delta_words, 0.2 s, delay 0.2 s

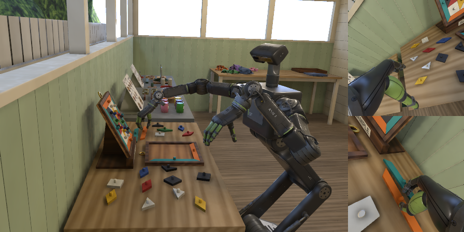R -170 621 1912, 1 100 0, -87 1 -49, 27, tips 15 26 124, 24 68 125, 7 68 125, -10 40 66, -21 39 60. L 191 406 1120, 0 100 0, 97 0 25, 96, tips 15 12 123, 21 -106 124, 4 -106 125, -13 -107 122, -28 -104 102. Base. Camera 666, 1 27 96, 100 -3 0

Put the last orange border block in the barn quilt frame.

R left 1 down 15 near 2 tipaway 0 close 13t499507500i500494500m500492500r500500500l500500500 L right 0 tipaway 0 B500500500
